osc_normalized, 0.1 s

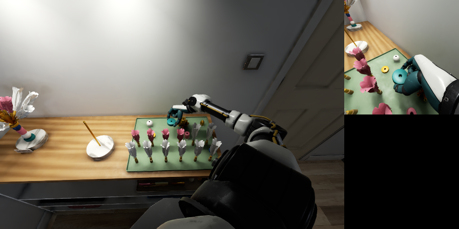R 433 -455 924, 7 56 -82, 98 -17 -4, 31, tips 15 15 124, 15 77 125, 7 45 65, -10 42 58, -22 41 52. Base. Head -46 46. Camera 47 -64 1551, 49 -50 -72, -72 -70 0

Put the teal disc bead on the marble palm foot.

[0.088, 0.105, 0.044, 0.000, 0.000, 0.000, 0.67, 0.000, 0.000, 0.000, 0.000, 0.000, 0.000, 0.000, 0.000, 0.000, 0.000, 0.000, 0.000, 0.000, 0.000, 0.000, 0.000, 0.000, 0.000, 0.000, 0.000]
